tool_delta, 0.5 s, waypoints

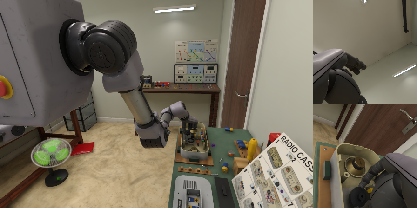R 183 524 875, 2 100 2, 76 -3 65, 23, tips 15 17 125, 22 65 126, 5 45 63, -12 43 56, -28 40 51. L -543 209 735, 30 16 94, 1 98 -18, 96, tips 15 12 123, 26 -105 124, 5 -106 125, -16 -106 122, -40 -102 103. Base. Camera 590, -1 35 94, 100 4 0

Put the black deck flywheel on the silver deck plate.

R501500505502500500485t502517497i499484495m500500500r500500500l500500500 L500500500i500500500m500500500 B500500500
